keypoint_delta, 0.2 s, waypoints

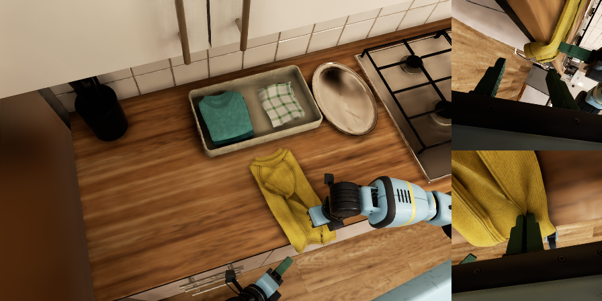R 282 1016 243, -4 100 -2, 96 4 28, 3. L 163 1027 116, 63 49 60, 35 -87 34, 61. Base. Camera 1944, 0 91 42, 100 -1 0

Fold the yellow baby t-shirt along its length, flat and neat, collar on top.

R486486496521501506513498504 L499500501502501499501500498
